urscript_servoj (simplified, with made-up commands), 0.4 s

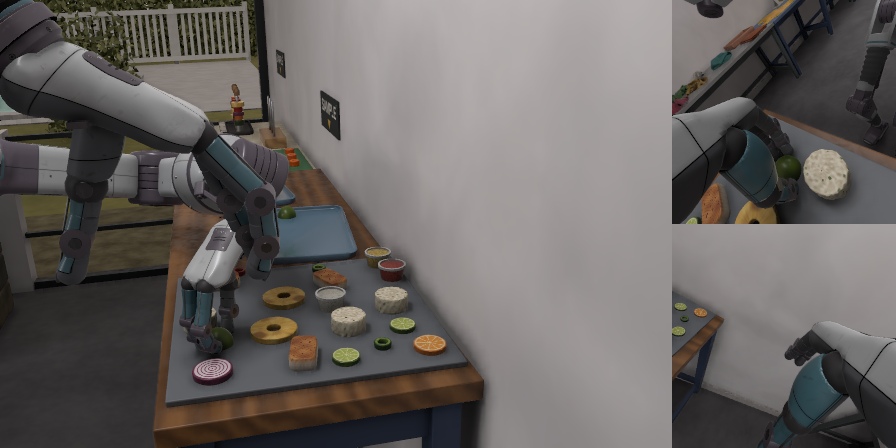R joints 115 73 -45 128 81 -98 49, 582 -329 312, 1 0 -100, 100 0 1, 119, tips 21 -14 152, 30 130 154, 6 130 155. L joints 96 47 -63 116 106 -80 -50, 562 71 31, -1 0 -100, 42 91 0, 35, tips 21 -28 153, 34 -82 155, 9 -85 154. Torso joints 369. Camera 679 -805 496, 7 94 -33, 100 -9 -3
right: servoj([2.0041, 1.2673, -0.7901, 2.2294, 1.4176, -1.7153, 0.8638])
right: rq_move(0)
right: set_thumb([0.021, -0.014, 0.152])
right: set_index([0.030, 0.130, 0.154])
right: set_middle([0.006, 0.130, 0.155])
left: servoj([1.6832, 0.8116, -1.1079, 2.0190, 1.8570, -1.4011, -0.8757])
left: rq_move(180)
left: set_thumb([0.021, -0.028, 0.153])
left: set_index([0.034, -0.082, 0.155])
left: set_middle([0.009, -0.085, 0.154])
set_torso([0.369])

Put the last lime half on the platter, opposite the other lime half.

left: servoj([1.6865, 0.8111, -1.1045, 2.0195, 1.8611, -1.4042, -0.8726])
left: rq_move(216)
left: set_thumb([0.021, -0.034, 0.152])
left: set_middle([0.009, -0.083, 0.153])
